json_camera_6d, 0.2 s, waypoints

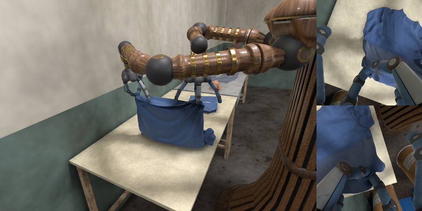R 207 -25 941, 5 92 39, -11 39 -91, 0, tips 0 -10 175, 116 0 177, 1 9 173, -116 0 177. L -136 -72 1103, 14 83 54, 70 -47 54, 0, tips 0 10 175, 116 0 176, 0 -9 173, -115 0 177. Base. Camera 1492, -6 -92 -39
{"right": {"position": [0.207, -0.025, 0.941], "rotation": [0.993, -0.008, -0.121, -0.108, 0.392, -0.914], "gripper": 0.000, "thumb": [0.000, -0.010, 0.175], "index": [0.116, 0.000, 0.177], "middle": [0.001, 0.009, 0.173], "ring": [-0.116, 0.000, 0.177]}, "left": {"position": [-0.136, -0.072, 1.103], "rotation": [-0.699, -0.304, 0.647, 0.701, -0.471, 0.536], "gripper": 0.000, "thumb": [0.000, 0.010, 0.175], "index": [0.116, 0.000, 0.176], "middle": [0.000, -0.009, 0.173], "ring": [-0.115, 0.000, 0.177]}, "base": [0.000, 0.000, 0.000]}

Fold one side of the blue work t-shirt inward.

{"right": {"position": [0.212, -0.045, 0.944], "rotation": [0.993, -0.010, -0.122, -0.108, 0.392, -0.913], "gripper": 0.000, "thumb": [0.000, 0.007, 0.163], "index": [0.116, 0.000, 0.176], "middle": [0.000, -0.015, 0.155], "ring": [-0.115, 0.000, 0.177]}, "left": {"position": [-0.131, -0.092, 1.107], "rotation": [-0.700, -0.309, 0.643, 0.697, -0.494, 0.521], "gripper": 0.000, "thumb": [0.000, -0.007, 0.163], "index": [0.116, 0.000, 0.176], "middle": [0.000, 0.015, 0.155], "ring": [-0.116, 0.000, 0.177]}, "base": [0.000, 0.000, 0.000]}
